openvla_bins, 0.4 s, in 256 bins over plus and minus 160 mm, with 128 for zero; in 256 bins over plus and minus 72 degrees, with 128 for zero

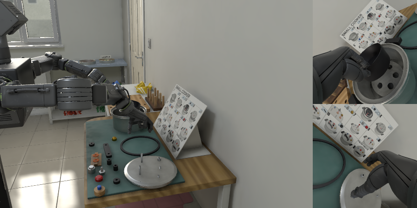R -73 116 1096, 0 94 33, 97 -8 25, 75, tips 13 -4 104, 20 83 105, 6 83 105, -8 34 55, -18 33 50. L -208 -9 1448, 25 92 30, -96 22 16, 0, tips 12 -34 103, 20 -42 106, 5 -43 105, -9 -36 47, -19 -35 43. Base. Camera 624, 0 -94 -33

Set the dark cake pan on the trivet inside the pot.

128 128 128 128 128 128 237 128 128 128 128 128 128 128 128 128 128 128 128 128 128 128 129 162 143 128 128 130 0 128 128 128 128 128 128 128 128 128 128 128 128 128 128 128 128 128 128
